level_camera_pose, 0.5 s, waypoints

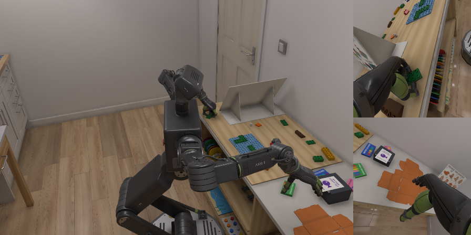R 430 849 820, 0 100 0, 100 0 3, 96, tips 15 -12 123, 21 106 124, 4 106 125, -13 107 122, -28 104 102. L 183 1113 1797, 0 100 0, -86 -1 51, 15, tips 17 -25 107, 17 -67 107, 6 -44 69, -9 -40 61, -21 -40 55. Base. Camera 1118, -2 52 85, 100 5 0
R607712455500600500600500503096t500500500i500500500m500500500r500500500l500500500 L546778699500600500414499551015t500500500i500500500m500500500r500500500l500500500 B500500500

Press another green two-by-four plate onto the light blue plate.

L550765688500600500418500557001t500494498i501506498m500500496r500499497l500500498
